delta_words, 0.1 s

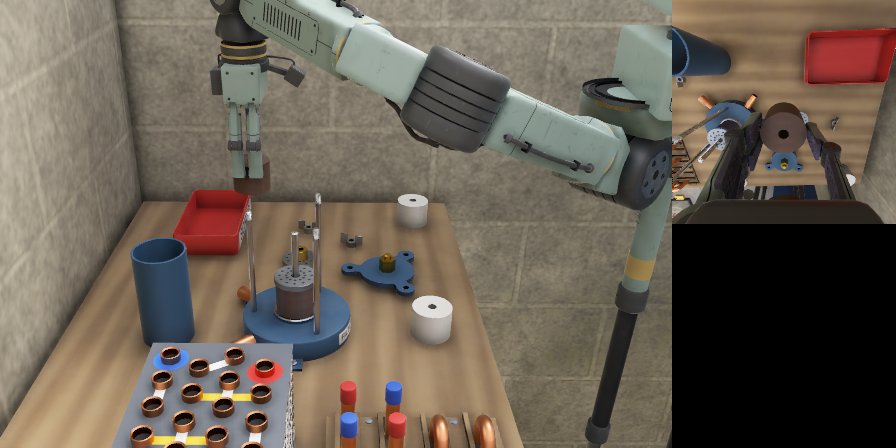R -127 373 959, 1 100 -1, 5 1 100, 54. Base. Camera 568, 0 45 89, 100 0 0

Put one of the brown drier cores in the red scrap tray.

R left 27 down 23 away 56 ccw 1 close 6 B500500500
